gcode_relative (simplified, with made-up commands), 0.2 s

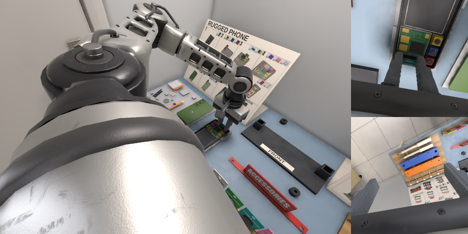R 273 -296 521, 0 0 -100, 0 100 0, 110. L 387 327 41, 0 0 -100, -21 98 0, 23. Base. Head 66 49. Camera 71 71 506, 26 60 -76, 92 -40 0

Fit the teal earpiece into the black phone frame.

T2 G91 G1 X0.0 Y-0.1 Z-6.3 A0.0 B0.0 C0.0 S20.2
